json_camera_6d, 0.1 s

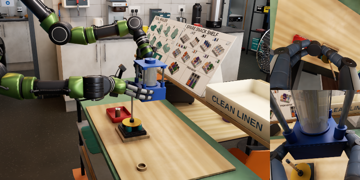R 34 -1 1124, 90 15 41, 34 34 -88, 93, tips 0 -54 145, 12 56 147, -12 56 147. L 43 -72 1354, -1 94 35, 65 27 -71, 22, tips 0 19 145, 12 -18 146, -12 -20 146. Base. Camera 644, 1 -94 -35
{"right": {"position": [0.034, -0.001, 1.124], "rotation": [0.266, -0.930, -0.253, 0.340, 0.336, -0.878], "gripper": 0.093, "thumb": [0.000, -0.054, 0.145], "index": [0.012, 0.056, 0.147], "middle": [-0.012, 0.056, 0.147]}, "left": {"position": [0.043, -0.072, 1.354], "rotation": [0.762, -0.220, 0.610, 0.648, 0.272, -0.712], "gripper": 0.022, "thumb": [0.000, 0.019, 0.145], "index": [0.012, -0.018, 0.146], "middle": [-0.012, -0.020, 0.146]}, "base": [0.000, 0.000, 0.000]}

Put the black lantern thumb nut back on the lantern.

{"right": {"position": [-0.005, -0.016, 1.154], "rotation": [0.256, -0.931, -0.259, 0.341, 0.337, -0.877], "gripper": 0.078, "thumb": [0.000, -0.008, 0.136], "index": [0.012, 0.017, 0.143], "middle": [-0.012, 0.017, 0.143]}, "left": {"position": [0.043, -0.072, 1.354], "rotation": [0.762, -0.220, 0.610, 0.648, 0.271, -0.712], "gripper": 0.007, "thumb": [0.000, 0.009, 0.141], "index": [0.012, -0.012, 0.144], "middle": [-0.012, -0.009, 0.142]}, "base": [0.000, 0.000, 0.000]}
